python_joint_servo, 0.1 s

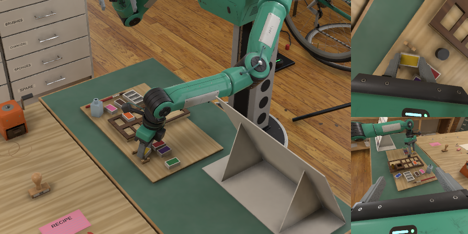R joints 28 28 -7 129 -103 75 -26, 527 -125 1075, 42 85 -31, 91 -37 19, 110. L joints 65 30 -47 47 -113 88 -60, 791 354 835, 10 -24 -97, -92 -38 0, 41. Torso joints 590. Camera 1593 1439 1975, -52 -61 -60, -76 65 0
right.servo_j([0.493, 0.496, -0.122, 2.246, -1.797, 1.306, -0.452])
right.gripper.move(0.110)
left.servo_j([1.142, 0.517, -0.819, 0.821, -1.975, 1.536, -1.041])
left.gripper.move(0.041)
torso.move(0.590)

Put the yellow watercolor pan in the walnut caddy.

right.servo_j([0.493, 0.497, -0.122, 2.247, -1.796, 1.306, -0.452])
left.servo_j([1.150, 0.528, -0.816, 0.869, -1.975, 1.558, -0.972])
left.gripper.move(0.032)
